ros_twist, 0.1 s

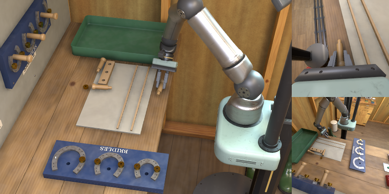R 411 -163 19, 6 61 -79, 99 -10 0, 20. Base. Camera 193 1322 1373, 14 -71 -69, -98 -19 0

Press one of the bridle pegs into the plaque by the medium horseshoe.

twist: {linear: {x: 0.000, y: 0.000, z: 0.030}, angular: {x: 0.00, y: 0.00, z: 0.00}}
gripper: {position: 0.001}
cmd_vel: {linear: {x: 0.000, y: 0.000}, angular: {z: 0.00}}
